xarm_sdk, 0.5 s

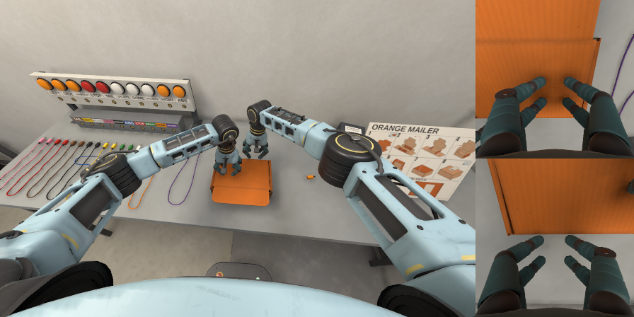R 586 -42 91, 0 -1 -100, 2 100 -1, 30, tips 19 -23 131, 19 23 131, -19 23 131, -19 -23 131. L 486 66 101, 0 0 -100, 3 100 0, 25, tips 18 21 131, 19 -21 131, -19 -21 131, -19 20 131. Base. Head 4 53. Camera 130 6 653, 60 4 -80, 6 -100 0
right.set_servo_cartesian([586.5, -42.2, 90.6, -179.7, 0.0, 179.1])
right.set_gripper_position(230)
right.move_thumb(18.5, -23.5, 131.1)
right.move_index(18.6, 22.9, 131.1)
right.move_middle(-18.6, 23.2, 130.7)
right.move_ring(-18.6, -23.0, 130.9)
left.set_servo_cartesian([486.0, 65.9, 101.0, 180.0, 0.3, 178.2])
left.set_gripper_position(192)
left.move_thumb(18.4, 20.7, 131.1)
left.move_index(18.6, -20.7, 130.9)
left.move_middle(-18.6, -20.6, 131.0)
left.move_ring(-18.6, 20.2, 130.8)
base.move(0.0, 0.0, 0.0)
head.move(3.6, 52.9)

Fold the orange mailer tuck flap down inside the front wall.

right.set_servo_cartesian([585.0, -41.3, 86.2, -179.7, 0.1, 179.1])
right.move_thumb(18.5, -23.8, 131.0)
right.move_index(18.6, 22.8, 131.2)
right.move_middle(-18.6, 23.3, 130.7)
right.move_ring(-18.6, -23.0, 131.0)
left.set_servo_cartesian([367.8, 44.0, 99.3, 180.2, 4.9, 179.2])
left.set_gripper_position(194)
left.move_thumb(18.6, 20.5, 131.1)
left.move_index(18.6, -20.9, 131.2)
left.move_middle(-18.6, -20.7, 130.9)
left.move_ring(-18.6, 20.5, 130.9)
head.move(3.7, 52.9)
